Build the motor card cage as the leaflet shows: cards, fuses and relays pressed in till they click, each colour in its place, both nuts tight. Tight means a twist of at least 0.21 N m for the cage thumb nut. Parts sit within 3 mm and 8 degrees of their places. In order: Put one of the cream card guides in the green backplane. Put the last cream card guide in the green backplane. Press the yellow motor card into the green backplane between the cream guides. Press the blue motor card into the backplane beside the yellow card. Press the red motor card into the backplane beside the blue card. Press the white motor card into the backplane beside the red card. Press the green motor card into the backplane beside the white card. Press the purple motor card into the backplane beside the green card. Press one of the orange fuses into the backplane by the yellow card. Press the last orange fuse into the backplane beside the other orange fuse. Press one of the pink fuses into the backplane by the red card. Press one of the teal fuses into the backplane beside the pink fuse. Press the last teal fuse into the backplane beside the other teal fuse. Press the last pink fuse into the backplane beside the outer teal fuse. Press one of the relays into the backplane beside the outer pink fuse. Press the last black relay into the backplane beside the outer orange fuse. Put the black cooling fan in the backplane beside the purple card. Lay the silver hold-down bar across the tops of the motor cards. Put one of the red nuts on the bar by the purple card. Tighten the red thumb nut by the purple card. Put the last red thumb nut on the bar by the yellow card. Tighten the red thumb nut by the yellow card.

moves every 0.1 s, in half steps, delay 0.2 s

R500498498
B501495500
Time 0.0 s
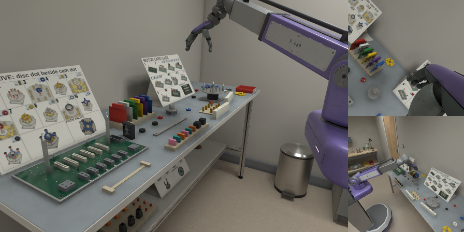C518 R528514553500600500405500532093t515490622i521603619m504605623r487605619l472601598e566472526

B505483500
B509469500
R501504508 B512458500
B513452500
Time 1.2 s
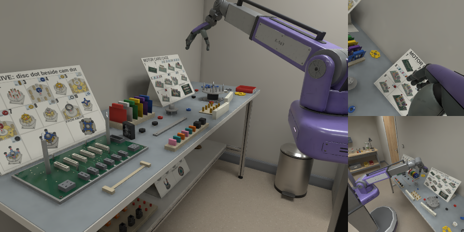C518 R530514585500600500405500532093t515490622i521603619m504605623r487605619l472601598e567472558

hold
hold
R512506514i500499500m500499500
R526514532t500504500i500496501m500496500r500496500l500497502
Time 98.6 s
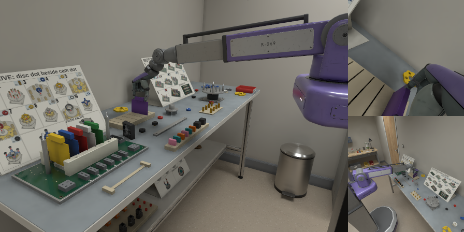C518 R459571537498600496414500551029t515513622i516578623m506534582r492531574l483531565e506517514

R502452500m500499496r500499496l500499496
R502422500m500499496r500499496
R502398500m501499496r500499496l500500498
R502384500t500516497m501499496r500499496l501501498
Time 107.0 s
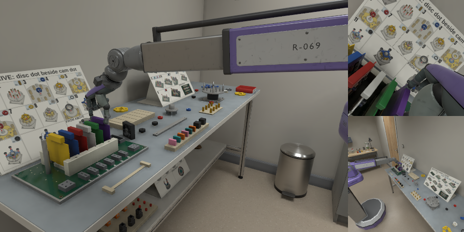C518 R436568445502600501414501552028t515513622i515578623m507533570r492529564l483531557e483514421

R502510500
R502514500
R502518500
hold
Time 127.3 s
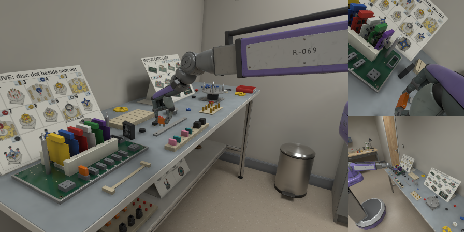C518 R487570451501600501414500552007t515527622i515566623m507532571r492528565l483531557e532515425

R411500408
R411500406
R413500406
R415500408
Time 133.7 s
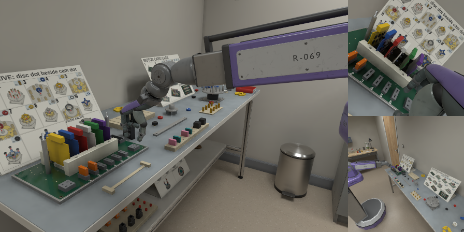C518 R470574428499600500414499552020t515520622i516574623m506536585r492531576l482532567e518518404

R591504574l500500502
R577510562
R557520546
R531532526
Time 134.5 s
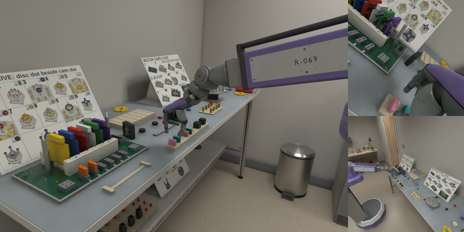C518 R500582452500600500414500551020t515521622i516574623m506536587r492532578l482532570e542525423

R500500498
hold
hold
hold
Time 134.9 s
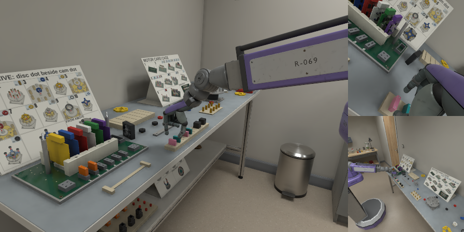C518 R500582452500600500414500551020t515521622i516574623m506536587r492532578l482532570e542525423

R500500498
hold
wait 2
R498512500
R498524500
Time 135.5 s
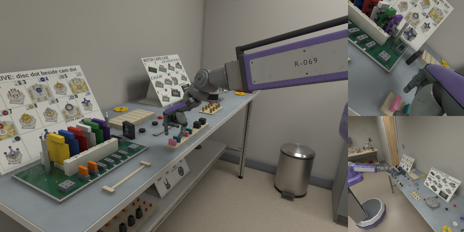C518 R500582451500600500414500551020t515521622i516574623m506536587r492532578l482532570e542525422

R498526500
R500520498
R502512498
hold
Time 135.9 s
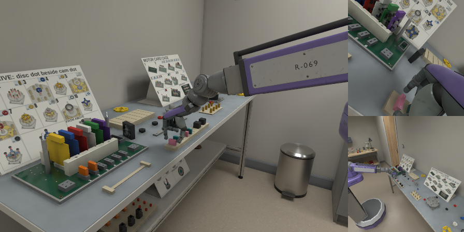C518 R499587451500600500414500551020t515521622i516574623m506536587r492532578l482532570e541529422

hold
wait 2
R500502500t500501500
R500504500t500504500i500496500
hold
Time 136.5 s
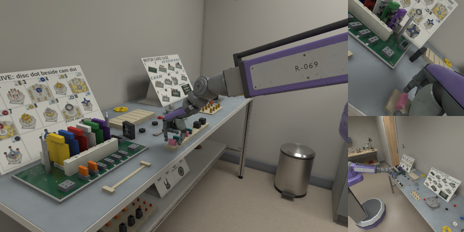C518 R499588451500600500414500551020t515521622i516574623m506536587r492532578l482532570e541530422

Rt500504500
Rt500503500i500496500
Rt500503500
Rt500503501i500495500
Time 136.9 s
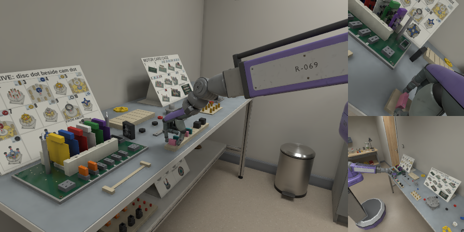C518 R499589451500600500414500551013t515525622i516570623m506536587r492532578l482532570e541530423

R500500500t499504500i500494499
Rt500503499
Rt501510497i501489498m500499497r500499496l501500498
Rt502517494i503483496m500498496l501499496
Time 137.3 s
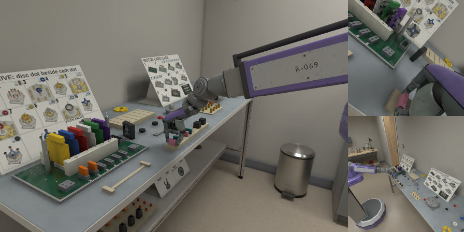C518 R499589451500600500414500551010t515526622i515567623m506536587r492532578l482532570e541530423

Rt502518494i503482496m500498496r500499496l502499496
Rm500498496r500499496l502499496
R502496500m500498496r500499496l502500496
R502476500m500499496r500499496l501499496
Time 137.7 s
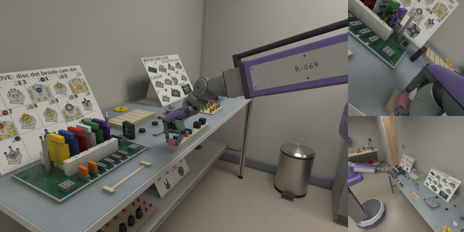C518 R499589451500600500414500551008t515528622i516566623m506534583r492531575l483531566e541530423

R500454498m501499496r500499496l501499496
R493434493498500500500m501499496r500499496l500499496
R481424488m500499496r500499496
R467440476m500499496r500499496l500501498
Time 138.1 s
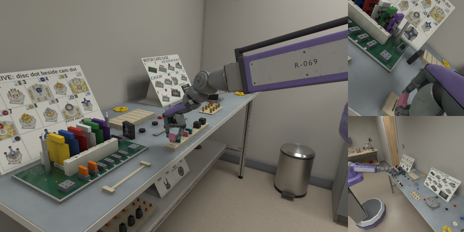C518 R499582451500600500414500551007t515528622i516566623m507533578r492529570l484530561e541526422

R452466464m500499496r500500496
R430486449
R412494434m500500497r500500497l500501499
R403498427
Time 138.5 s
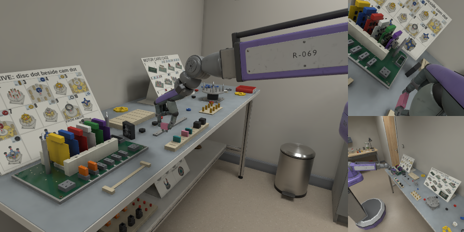C518 R490571445500600500414501551006t515528622i516566623m507532573r492529566l483531557e536516418

R399500424
R397500422
R401498425
R410500432
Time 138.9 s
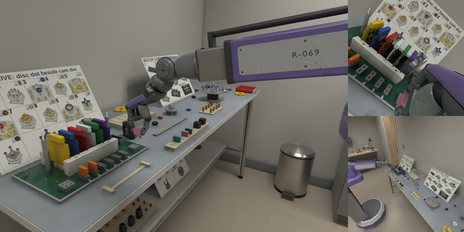C518 R466571426501600500414501551006t515528622i516566623m507532571r492528565l483531556e513516403

R421506441
R443526456
R463544471
R482550486
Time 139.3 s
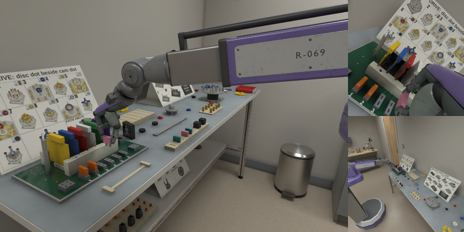C518 R449572414501600500414501551006t515528622i516566623m507532571r492528564l483531556e499517395

R495544493
R502526498
R502506500
hold
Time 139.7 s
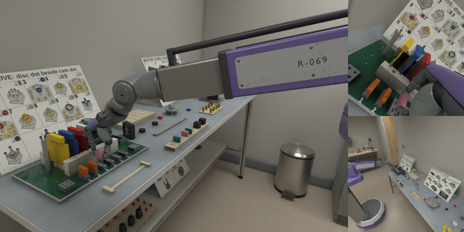C518 R446583411501600500414501551006t515528622i516566623m507532571r492528564l483531556e494525392

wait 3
R504498502
hold
R502498502
hold
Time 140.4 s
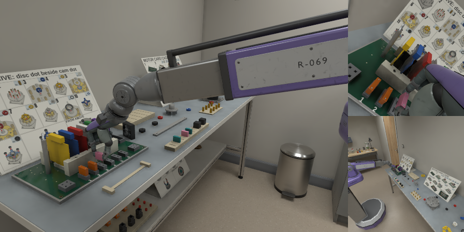C518 R446583411500600500414500551006t515528622i516566623m507532571r492528564l483531556e494526392

hold
R502498500502500500500
R504498499504502502500
R504500497503504504500
R504504499
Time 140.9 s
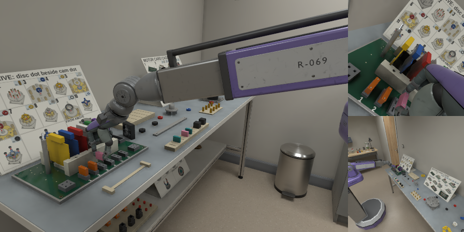C518 R446583412500600500414500551006t515528622i516566623m507532571r492528564l483531556e494526392

R502508500
R502510502
R502508500
R502506500
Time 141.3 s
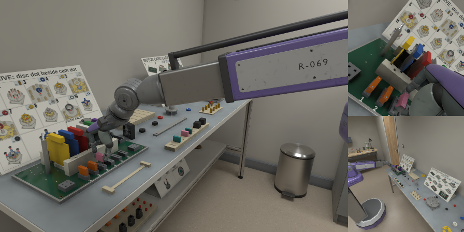C518 R446584411498600502415498552006t515528622i516566623m507532571r492528564l483531556e495528391

R502506500
hold
hold
Rt503517494i502481495m500501499r500501498
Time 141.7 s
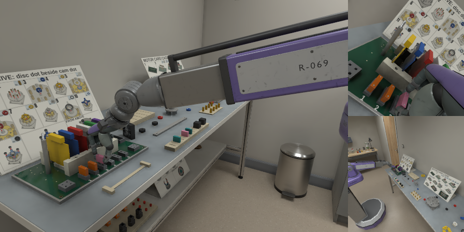C518 R446585411498600502415497552006t515528621i516566623m507532571r492528564l483531556e495529391

Rt504527488i504470490m500501500l501500502
Rt505532485i506465487l501500501
R502506500t505533485i506464486
R502510500
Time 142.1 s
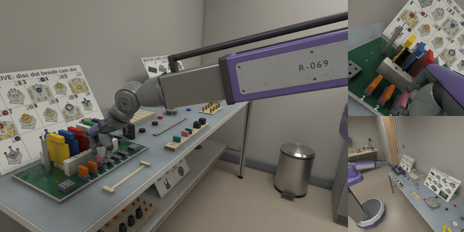C518 R446585411498600502415497552006t516528621i516566623m507532570r492529564l483531556e495529391

R502514502m500500499r499500499
R502516502
R502518502
R502522500
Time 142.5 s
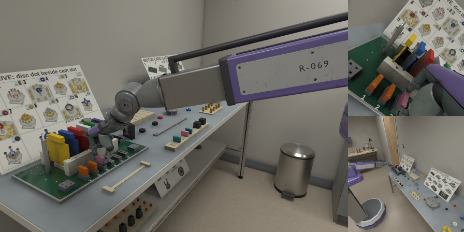C518 R446586411498600502415497552006t516529621i515566623m507533570r492529564l483531556e495530391

R502520502
hold
Rt504532485l500500501
hold
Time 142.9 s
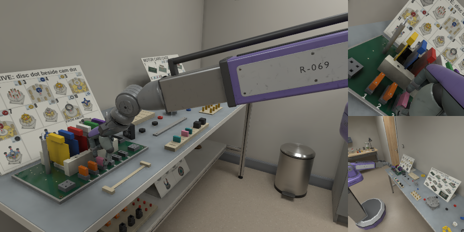C518 R446588411498600502415497552005t516529621i515566623m507533570r492529564l483531556e495531391

hold
R502514502t502520493i504477494r500500499l501500500
R500512502t500504499i500496499r500500499
R500510502t500499500i500501500r501500500l501500500
R502506502r499500500l500500501
R502500502t501500500r499500500l500500501
R502490500t501500500i500501500
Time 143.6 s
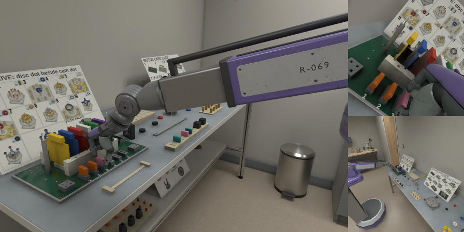C518 R446588411498600502415498552009t515527621i515568623m507533570r493529564l483531556e495532391

R502472500t500497500i500504500
R502454500t500493500i500507500m500502505r500500504l500500505
R509440507t499494500m500501510r500499506l500500509
R520436517t500497500i500503500m500500510r500502509l501499508
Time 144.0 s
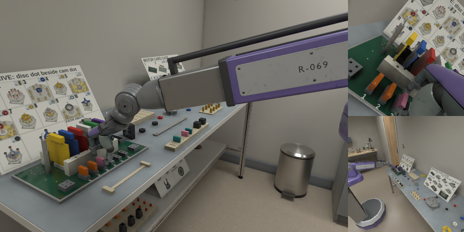C518 R446586411498600502415498552011t516525621i515569623m507533570r492529565l482531557e496529391

R540452531m499502509r500502506l500501507
R559474546m499503505r500502505
R578490565498500498500t500500501m499503504l500502504
R591500576m500501503r500501502
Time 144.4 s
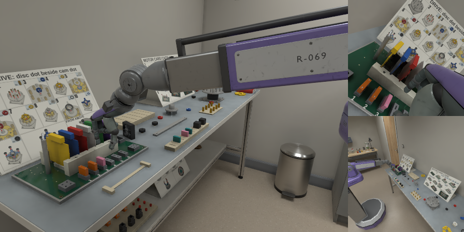C518 R451574415498600502415498552019t515520621i515575623m507534581r492530574l482531566e500519393

R598504581
R598502581500498500500m500500502l500500502
R600502581
R599502579500500498500m500500501
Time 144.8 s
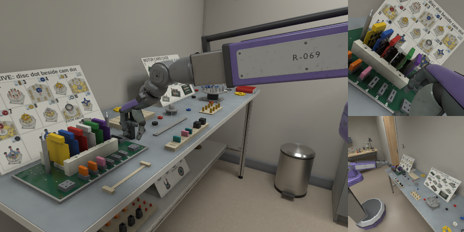C518 R469573430499600501415499552021t515520622i515575623m506536585r492531577l482532569e517518406

R597504579
R593506576500500498500
R577512562
R555520543500500498500
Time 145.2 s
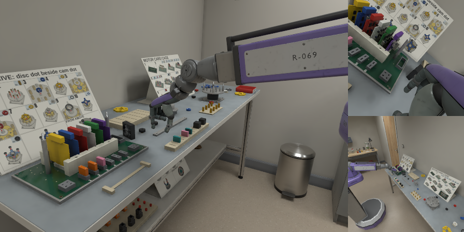C518 R493574450499600500414499551020t515520622i515575623m506536587r492532578l482532570e539519423

R531530524
R513534512500500498500
R504524502
R502508500
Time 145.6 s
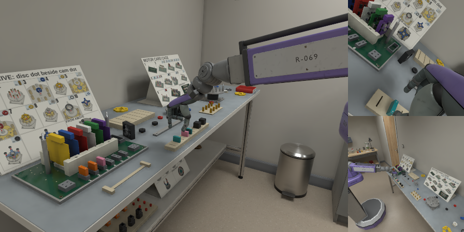C518 R503579458499600500414499551020t515520622i515575623m506536587r492532578l482532570e545522428

hold
hold
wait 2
R498498498
hold
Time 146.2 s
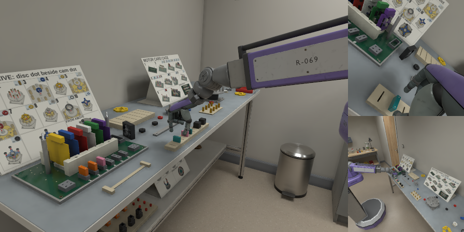C518 R504582459500600500414500551020t515520622i515575623m506536587r492532578l482532570e545525429

hold
hold
R500514498
R500526498
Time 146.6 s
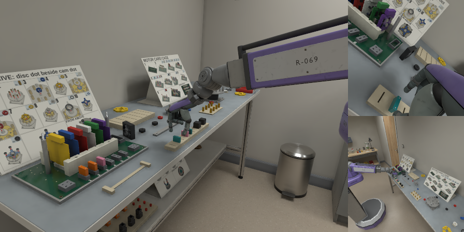C518 R504582458500600500414500551020t515520622i515575623m506536587r492532578l482532570e545525428

R500528498
R500524500
R500514500
hold
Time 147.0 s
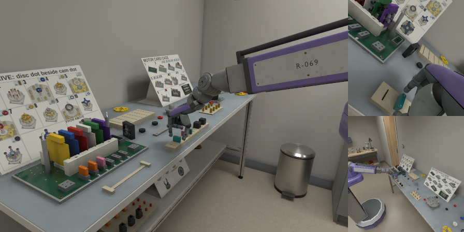C518 R504587458500600500414500551020t515520622i515575623m506536587r492532578l482532570e545528428

hold
R500502500t500502500i500499500
R500504500t500506500i500496500
hold
Rt500505500i500496500
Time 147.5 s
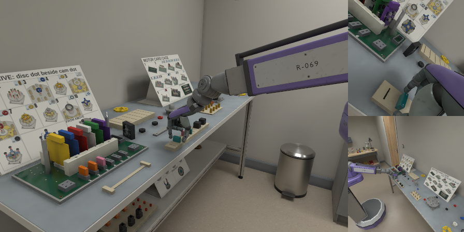C518 R503588458500600500414500551020t515521622i515575623m506536587r492532578l482532570e544530429

Rt500505500i500496500
Rt500505500i500496500
Rt500502500i500495500
Rt500504498
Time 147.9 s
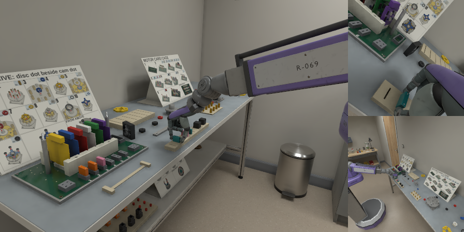C518 R503589458500600500414500551011t515527622i515570623m506536587r492532578l482532570e544531429

Rt500511496i501489498m500499497r500499497l501500498
Rt501519493i502483496m500498496r500499496l502499496
Ri503482496m500498496r500499496
Rt502519494i503482496m500498496r500499496l502499496
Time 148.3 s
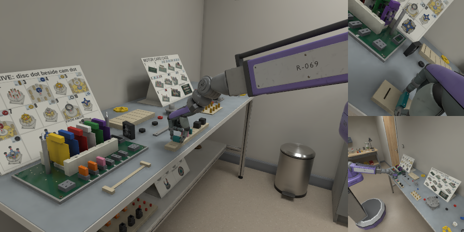C518 R503589458500600500414500551009t515528622i515568623m506536586r492531577l482532570e544530429

Rm500498496r500499496l501499496
R502496500t502518494m500499496r500499496l501499496
R502478498m500499496r500499496l501499496
R498454498m500499496r500499496l501500497
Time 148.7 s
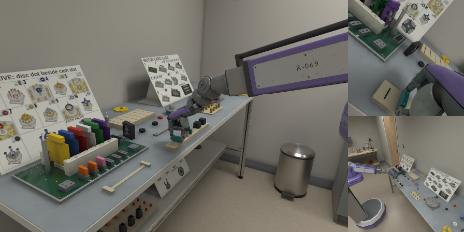C518 R503589458500600500414500551006t515529622i516568623m506533581r492530573l483531564e544531429

R491434493m500499496r500499496l501500498
R484424486m500499496r500499496l500501498
R469440476m500499496r500499496
R450466463
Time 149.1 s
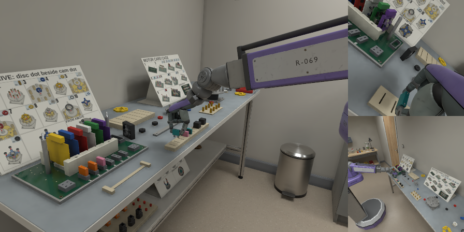C518 R503580457500600500414500551006t515529622i516568623m507532576r492529568l484530560e544523427

R430486449t503517494m500500497r499500497l500501499
R413494436500500500500
R403498427
R399500422
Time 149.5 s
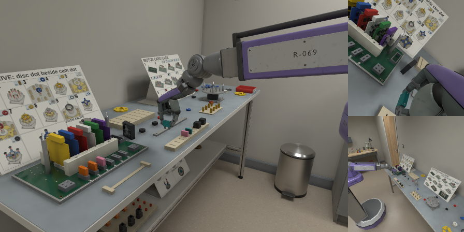C518 R490571448500600500414500551005t515529622i516568623m507532571r492528565l483531557e531516418

R399500422
R401500425
R408502432
R421508441
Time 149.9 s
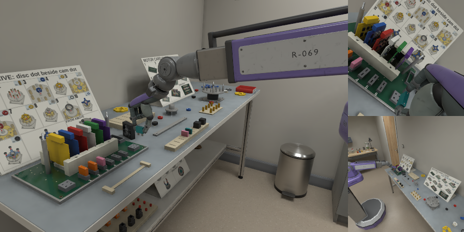C518 R470571433501600501414501551005t516529622i516568623m507532571r492528564l483531557e516516409

R441526454
R463544471
R482550486
R495544495
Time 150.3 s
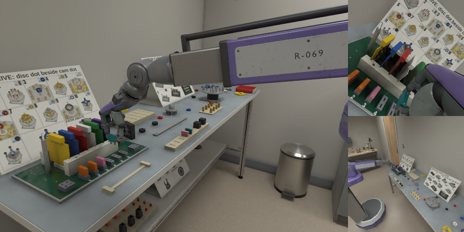C518 R452574420501600501414500551005t516529622i516568623m507532571r492528564l483531557e500519399

R502526500
R502506500
hold
hold
